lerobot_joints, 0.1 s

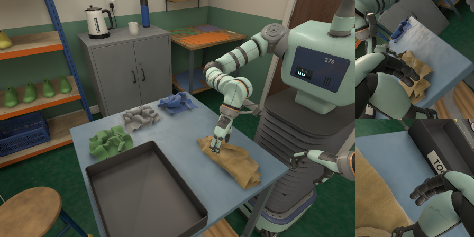R joints 69 30 -51 97 75 -105 87, 539 -17 70, -13 -2 -99, 96 26 -13, 48, tips 13 9 105, 17 70 106, 4 69 105. L joints 36 58 -12 109 132 -99 -18, 445 221 113, 0 -14 -99, -4 99 -14, 48, tips 13 -9 104, 18 -69 106, 4 -70 105. Torso joints 200. Base. Camera 935 335 576, -41 -68 -60, -85 52 -1
{"right_j1.pos": 69.1, "right_j2.pos": 30.1, "right_j3.pos": -51.1, "right_j4.pos": 97.2, "right_j5.pos": 75.2, "right_j6.pos": -105.1, "right_j7.pos": 86.6, "right_grip.pos": 60, "right_thumb_x.pos": 12.8, "right_thumb_y.pos": 8.9, "right_thumb_z.pos": 104.6, "right_index_x.pos": 17.5, "right_index_y.pos": 70.1, "right_index_z.pos": 105.6, "right_middle_x.pos": 3.7, "right_middle_y.pos": 68.9, "right_middle_z.pos": 105.4, "left_j1.pos": 36.0, "left_j2.pos": 57.9, "left_j3.pos": -11.9, "left_j4.pos": 108.7, "left_j5.pos": 131.8, "left_j6.pos": -99.1, "left_j7.pos": -17.8, "left_grip.pos": 60, "left_thumb_x.pos": 12.9, "left_thumb_y.pos": -8.9, "left_thumb_z.pos": 104.4, "left_index_x.pos": 17.7, "left_index_y.pos": -69.4, "left_index_z.pos": 105.5, "left_middle_x.pos": 3.7, "left_middle_y.pos": -69.8, "left_middle_z.pos": 105.1, "t1.pos": 200.4, "forward.pos": 0.0, "left.pos": 0.0, "turn_left.pos": 0.0}

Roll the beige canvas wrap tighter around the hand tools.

{"right_j1.pos": 66.9, "right_j2.pos": 32.6, "right_j3.pos": -50.1, "right_j4.pos": 101.9, "right_j5.pos": 73.7, "right_j6.pos": -101.0, "right_j7.pos": 79.3, "right_grip.pos": 58, "right_thumb_x.pos": 12.8, "right_thumb_y.pos": 9.9, "right_thumb_z.pos": 104.6, "right_index_x.pos": 17.5, "right_index_y.pos": 70.6, "right_index_z.pos": 105.7, "right_middle_x.pos": 3.7, "right_middle_y.pos": 67.9, "right_middle_z.pos": 105.4, "left_j1.pos": 36.1, "left_j2.pos": 57.9, "left_j3.pos": -12.0, "left_j4.pos": 108.7, "left_j5.pos": 131.8, "left_j6.pos": -99.1, "left_j7.pos": -17.8, "left_grip.pos": 60, "left_thumb_x.pos": 12.6, "left_thumb_y.pos": -8.4, "left_thumb_z.pos": 104.4, "left_index_x.pos": 17.5, "left_index_y.pos": -69.4, "left_index_z.pos": 105.4, "left_middle_x.pos": 3.5, "left_middle_y.pos": -69.3, "left_middle_z.pos": 105.2, "t1.pos": 200.4, "forward.pos": 0.0, "left.pos": 0.0, "turn_left.pos": 0.0}
